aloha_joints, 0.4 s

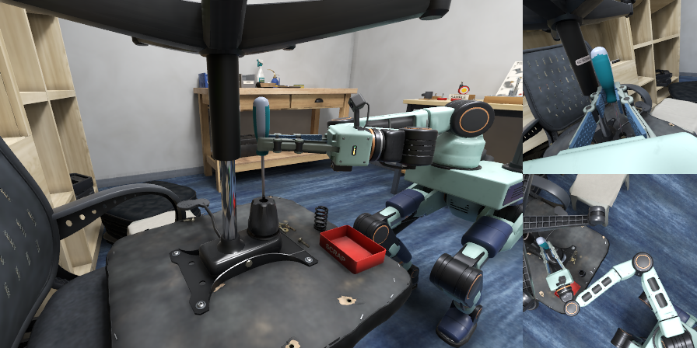R joints 40 99 93 113 -9 -103 83, 702 -29 784, 85 -52 1, -52 -85 1, 21. Torso joints 25. Base. Camera 942 390 886, -45 -83 -33, -88 47 0
[0.704, 1.720, 1.623, 1.974, -0.154, -1.806, 1.450, 0.15, 0.025, 0.000, 0.000, 0.000]

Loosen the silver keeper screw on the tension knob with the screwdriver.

[0.686, 1.718, 1.626, 1.957, -0.156, -1.825, 1.449, 0.00, 0.025, 0.000, 0.000, 0.000]
